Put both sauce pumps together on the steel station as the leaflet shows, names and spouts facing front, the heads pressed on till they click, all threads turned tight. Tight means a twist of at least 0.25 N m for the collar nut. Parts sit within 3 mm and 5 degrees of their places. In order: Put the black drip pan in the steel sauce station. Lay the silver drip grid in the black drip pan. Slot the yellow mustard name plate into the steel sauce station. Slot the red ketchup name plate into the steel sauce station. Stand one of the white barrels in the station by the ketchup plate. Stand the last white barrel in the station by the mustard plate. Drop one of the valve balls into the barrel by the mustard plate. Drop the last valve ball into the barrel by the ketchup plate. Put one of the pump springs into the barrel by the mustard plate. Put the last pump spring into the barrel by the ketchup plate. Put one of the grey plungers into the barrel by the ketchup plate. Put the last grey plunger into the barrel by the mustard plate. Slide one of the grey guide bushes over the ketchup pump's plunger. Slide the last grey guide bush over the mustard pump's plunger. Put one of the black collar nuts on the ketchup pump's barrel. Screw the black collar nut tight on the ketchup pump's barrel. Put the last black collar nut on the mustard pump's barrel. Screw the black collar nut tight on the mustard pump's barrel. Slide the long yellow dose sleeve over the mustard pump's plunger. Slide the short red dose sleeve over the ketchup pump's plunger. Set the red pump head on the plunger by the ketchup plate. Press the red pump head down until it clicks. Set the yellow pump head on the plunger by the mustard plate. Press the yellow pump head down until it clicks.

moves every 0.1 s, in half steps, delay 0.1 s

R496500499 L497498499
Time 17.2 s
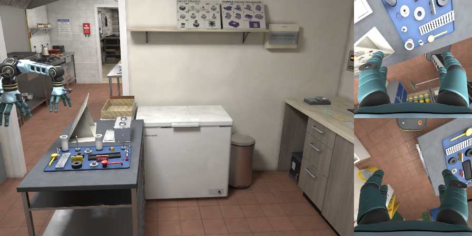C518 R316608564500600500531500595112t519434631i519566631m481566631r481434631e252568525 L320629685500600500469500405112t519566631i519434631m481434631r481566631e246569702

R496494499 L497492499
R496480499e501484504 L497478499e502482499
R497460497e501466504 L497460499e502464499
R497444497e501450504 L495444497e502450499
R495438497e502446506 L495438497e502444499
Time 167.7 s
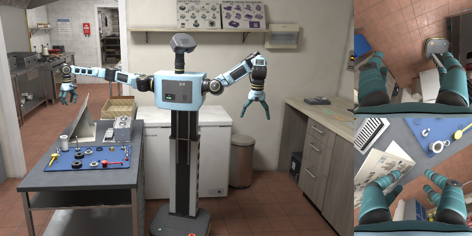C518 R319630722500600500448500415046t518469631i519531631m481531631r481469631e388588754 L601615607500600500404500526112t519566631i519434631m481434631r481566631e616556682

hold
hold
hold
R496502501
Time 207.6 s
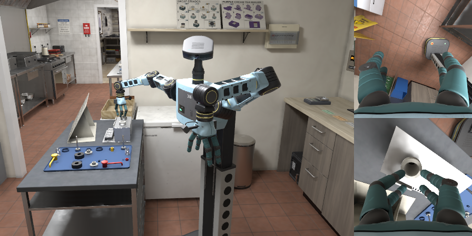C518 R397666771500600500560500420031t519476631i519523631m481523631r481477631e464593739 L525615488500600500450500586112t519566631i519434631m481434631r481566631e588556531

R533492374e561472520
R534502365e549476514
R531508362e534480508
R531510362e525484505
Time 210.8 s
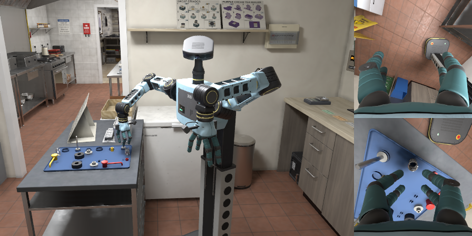C518 R418682677500600500560500420035t519474631i519526631m481526631r481474631e457597735 L525615488500600500450500586112t519566631i519434631m481434631r481566631e588556531

R499558504
R501558502
R501548502
R503536501
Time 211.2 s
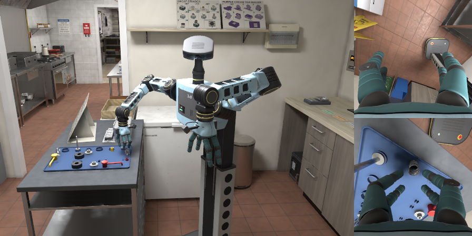C518 R417690677500600500560500420035t519474631i519526631m481526631r481474631e455600733 L525615488500600500450500586112t519566631i519434631m481434631r481566631e588556531

R503520501
hold
hold
hold
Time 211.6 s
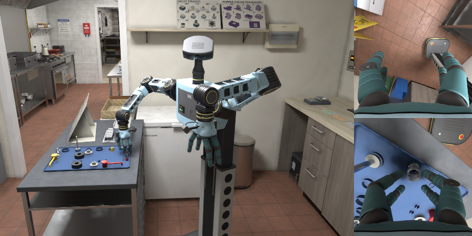C518 R417695677500600500560500420035t519474631i519526631m481526631r481474631e454602732 L525615488500600500450500586112t519566631i519434631m481434631r481566631e588556531

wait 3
Rt500510500i500490500m500490500r500510500
Rt500503500i500495499m500495499r500505499
Rt500503500i500496500m500496500r500504500
Rm500495500r500505500
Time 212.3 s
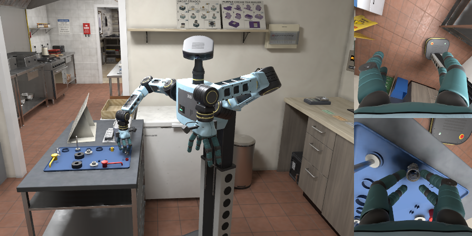C518 R417695677500600500560500420026t519479631i519521631m481520631r481480631e454602732 L525615488500600500450500586112t519566631i519434631m481434631r481566631e588556531

Ri500501500m500496500r500504500
Rm500496500r500504500
Rt500504499i500494499m500497499r500503499
Rt500508498i500488497m500491497r500509497
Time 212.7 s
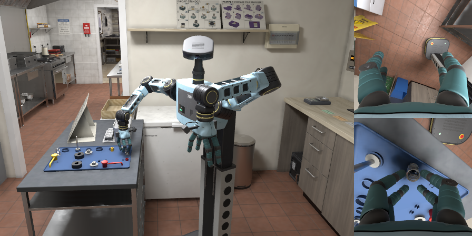C518 R417695677500600500560500420027t519479631i519522631m481517631r481483631e454602732 L525615488500600500450500586112t519566631i519434631m481434631r481566631e588556531

Rt500511496i500482494m500486494r500514494
Rt500509497i500486495m500490496r500510496
Rt500510497i500485495m500493497r500507497
Rm500497499r500503499
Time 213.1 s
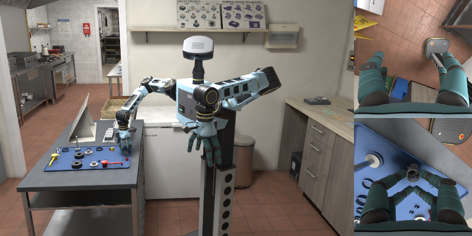C518 R417695677500600500560500420022t519481630i519519631m481507627r481493627e454602732 L525615488500600500450500586112t519566631i519434631m481434631r481566631e588556531

Ri500484495
Rm500496499r500504499
Ri500484494
Rt500510497i500483494r500504498
R501494502m500495498r500505498
R500468506500502500500
R498436513500506500500
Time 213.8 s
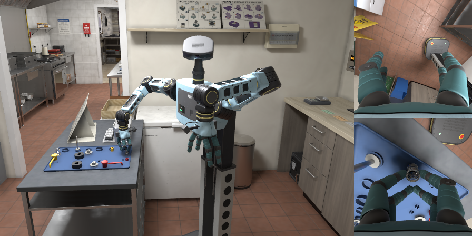C518 R417695677500600500560500420022t519481630i519519631m481506627r481494627e454602732 L525615488500600500450500586112t519566631i519434631m481434631r481566631e588556531

R494410533500516500500
R490396554500526500500
R485394572500536500500e564448536
R481398586500542500500e567454531
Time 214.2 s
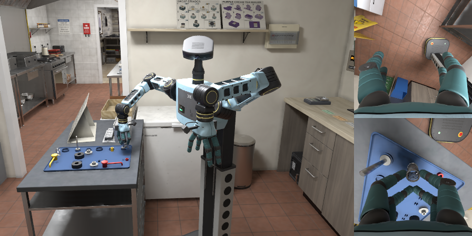C518 R416683681500600500554500416022t519481630i519519631m481506627r481494627e459595736 L525615488500600500450500586112t519566631i519434631m481434631r481566631e588556531

R479410599499548498500e568464529
R475424611499554498500e559470521
R471442620501558497500
R469456627501562497500
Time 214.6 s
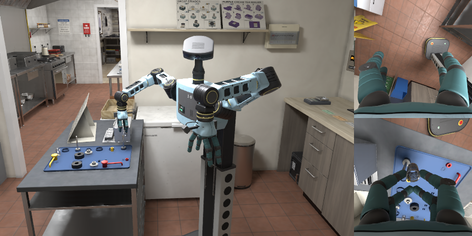C518 R413667696500600500532500405022t519481630i519519631m481506627r481494627e470588741 L525615488500600500450500586112t519566631i519434631m481434631r481566631e588556531

R470464629501564497500
R471468631502566499500
R471470631502564499500
R469470634502564499500
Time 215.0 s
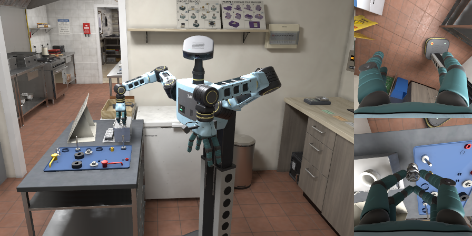C518 R407661717501600500497500400022t519481630i519519631m481506627r481494627e476585742 L525615488500600500450500586112t519566631i519434631m481434631r481566631e588556531

R469472632502564499500
R471474627502562499500
R477492606502552499500
R482510581503540501500
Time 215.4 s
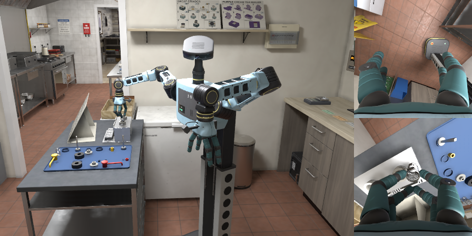C518 R402656738502600499462500408022t519481630i519519631m481506627r481494627e476585742 L525615488500600500450500586112t519566631i519434631m481434631r481566631e588556531

R490516547503524501500
hold
hold
R503500501
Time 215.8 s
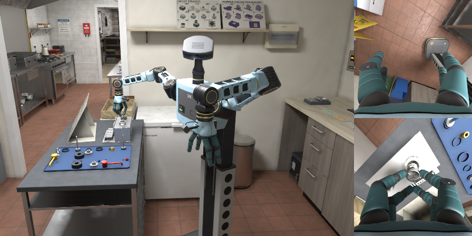C518 R400658748502600499446500416022t519481630i519519631m481506627r481494627e473586742 L525615488500600500450500586112t519566631i519434631m481434631r481566631e588556531

hold
hold
hold
hold
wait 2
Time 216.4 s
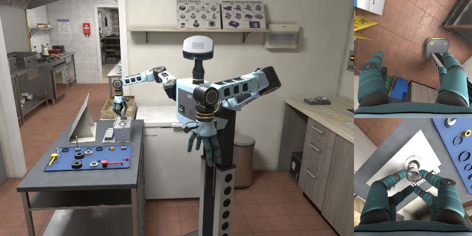C518 R400658749502600500446501416022t519481630i519519631m481506627r481494627e473586742 L525615488500600500450500586112t519566631i519434631m481434631r481566631e588556531

R503498497
hold
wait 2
R502506499498500501500
R503514497496500501500
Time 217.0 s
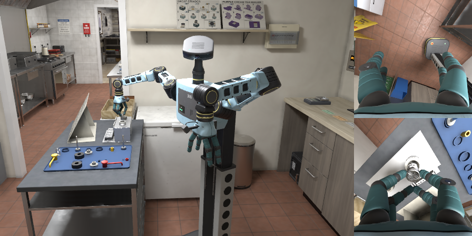C518 R400658748502600500446501416022t519481630i519519631m481506627r481494627e473586742 L525615488500600500450500586112t519566631i519434631m481434631r481566631e588556531

R503518497494500502500
R503516497
R504514499
R504516499
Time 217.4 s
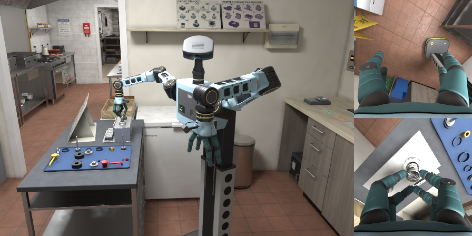C518 R400661748501600498446499416022t519481630i519519631m481506627r481494627e473587742 L525615488500600500450500586112t519566631i519434631m481434631r481566631e588556531

R502524499
R503532501i500482493
R503532501
R503526501
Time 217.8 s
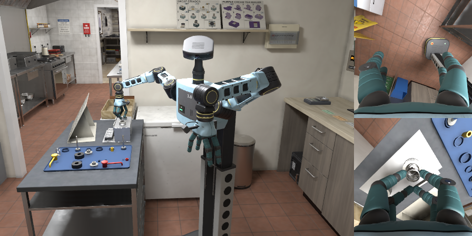C518 R400664748501600497446498416022t519481630i519519631m481506627r481494627e472587741 L525615488500600500450500586112t519566631i519434631m481434631r481566631e588556531

R502516499
hold
R502502499
hold
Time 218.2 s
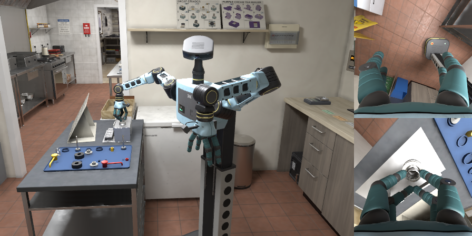C518 R400668748501600497446498416022t519481630i519519631m481506627r481494627e471588741 L525615488500600500450500586112t519566631i519434631m481434631r481566631e588556531

hold
Rt500505499i500491497m500498499r500502499
Rt500501500i500500501m500501500r500501500
Rt500498500i500502500m500502500r500498500
Rt500496500i500504500m500504500r500496500
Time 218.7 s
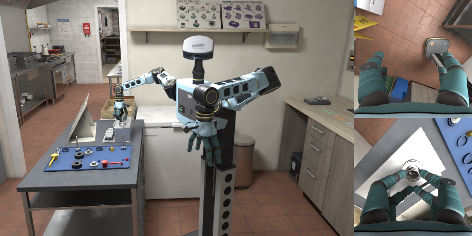C518 R400668748501600497446498416024t519480631i519520632m481507628r481493628e471588741 L525615488500600500450500586112t519566631i519434631m481434631r481566631e588556531

Rt500492500i500506499m500512502r500487502
Rm500514502r500485502
Rt500498500i500503500m500513503r500486503
Rm500509502r500491502
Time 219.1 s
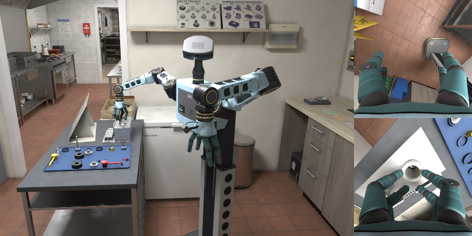C518 R400668748501600497446498416037t519473631i519526631m481518629r481482629e471588741 L525615488500600500450500586112t519566631i519434631m481434631r481566631e588556531

Rr500495501
Rm500503501r500497501
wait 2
R502474499501502502500m500501500r500499500
R504454499503506503500
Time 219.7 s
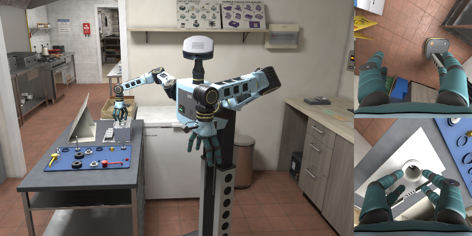C518 R400668748501600497446498416036t519474631i519526631m481525631r481475631e471588741 L525615488500600500450500586112t519566631i519434631m481434631r481566631e588556531

R504450499507514510500
R506464498513522515500
R504484499514526519500
R504498499516526516500e527486504
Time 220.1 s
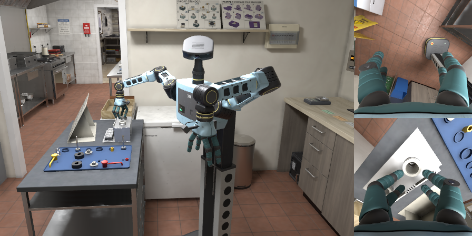C518 R400662748497600501440499420036t519474631i519526631m481526631r481474631e475585742 L525615488500600500450500586112t519566631i519434631m481434631r481566631e588556531

R502502499510518512500
R502502499506510506500
hold
hold
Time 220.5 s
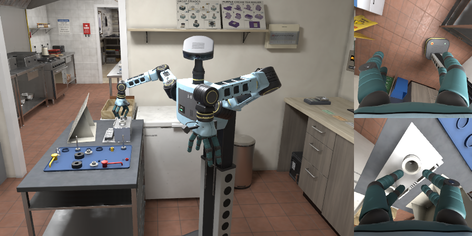C518 R400661748490599509432499427036t519474631i519526631m481526631r481474631e479584743 L525615488500600500450500586112t519566631i519434631m481434631r481566631e588556531

hold
hold
B499499503
B498495510
B495490521
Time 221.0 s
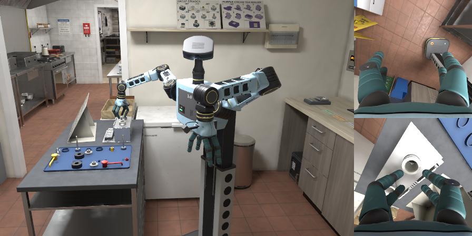C518 R400661747489599509431500427036t519474631i519526631m481526631r481474631e478583743 L525615488500600500450500586112t519566631i519434631m481434631r481566631e588556531

B493484533
B490479544
B489474554
B487469562
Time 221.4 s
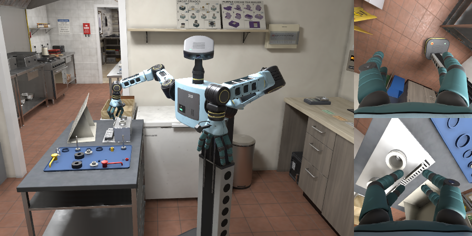C518 R390661741489599508438500421036t519474631i519526631m481526631r481474631e469583743 L538615493500600500442500582112t519566631i519434631m481434631r481566631e596556543

B486466569
B485463575
B484462580
B484460582
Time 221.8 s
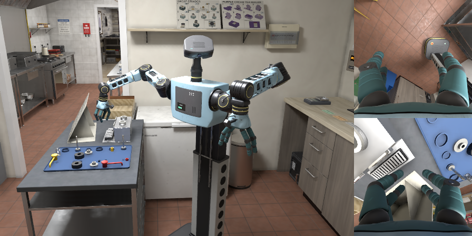C518 R369661724487599506455499411036t519474631i519526631m481526631r481474631e446583742 L563615511500600500427500569112t519566631i519434631m481434631r481566631e611556570

B484460582
B484460580
B484462578
B485465573
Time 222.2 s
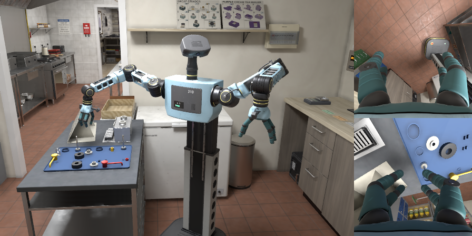C518 R350661700486599503477499403036t519474631i519526631m481526631r481474631e420583735 L588615538500600500413500550112t519566631i519434631m481434631r481566631e621556606

B486468567
B488471559
B490475550
B492481540
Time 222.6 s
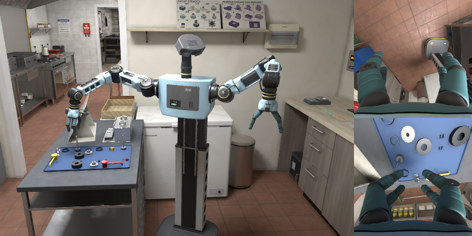C518 R338661676486599500497499400036t519474631i519526631m481526631r481474631e400583724 L603615564500600500405500531112t519566631i519434631m481434631r481566631e622556638

B493486529
B496492518
hold
hold
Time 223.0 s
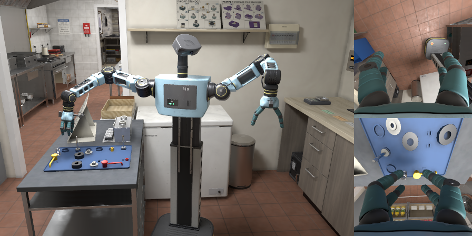C518 R334662664486599499506499400036t519474631i519526631m481526631r481474631e392583718 L609615577500600500403500523112t519566631i519434631m481434631r481566631e621556652

hold
hold
hold
hold
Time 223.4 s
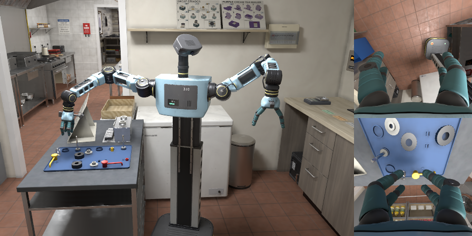C518 R335661663486599499506500400036t519474631i519526631m481526631r481474631e392583717 L609615577500600500403500522112t519566631i519434631m481434631r481566631e621556652

hold
hold
hold
R480516511501502502500
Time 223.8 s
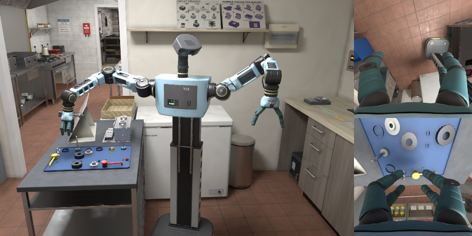C518 R334661663486599499506499400036t519474631i519526631m481526631r481474631e392583717 L609615577500600500403500523112t519566631i519434631m481434631r481566631e621556652

R455534523500504506500
R429554533501508508500
R412564541499510511500
R405570545500510513500
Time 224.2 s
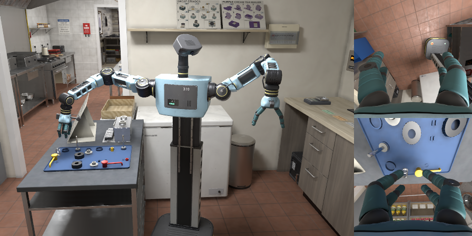C518 R327667667484599499503500400036t519474631i519526631m481526631r481474631e390585715 L609615577500600500403500523112t519566631i519434631m481434631r481566631e621556652

R405568545500510515500
R417560541500510515500
R431548533502508512500
R455530523
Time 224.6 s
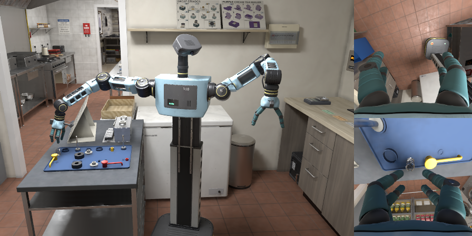C518 R312678673478598500498499400036t519474631i519526631m481526631r481474631e386592707 L609615577500600500403500523112t519566631i519434631m481434631r481566631e621556652

hold
R492504507
hold
hold
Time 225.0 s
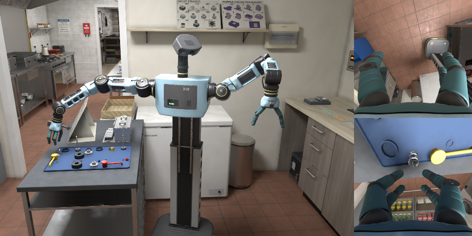C518 R308681675476597501496500400036t519474631i519526631m481526631r481474631e384595703 L609615577500600500403500523112t519566631i519434631m481434631r481566631e621556652

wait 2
R503520501
R503542501
R502558499
R500558500
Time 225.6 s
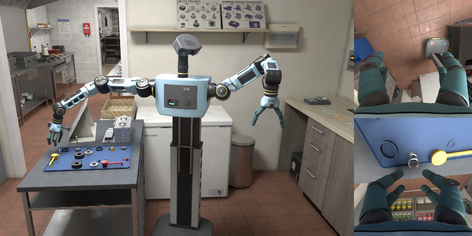C518 R308684675476597501496500400036t519474631i519526631m481526631r481474631e384596702 L609615577500600500403500523112t519566631i519434631m481434631r481566631e621556652

R501548502
R501534502
hold
R503508501
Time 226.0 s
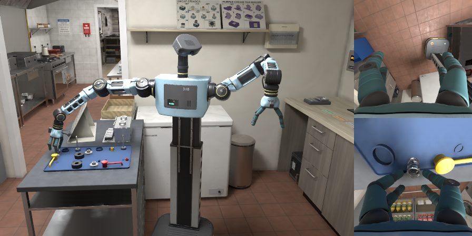C518 R308693675476597501496500400036t519474631i519526631m481526631r481474631e383600697 L609615577500600500403500523112t519566631i519434631m481434631r481566631e621556652

hold
hold
hold
hold
hold
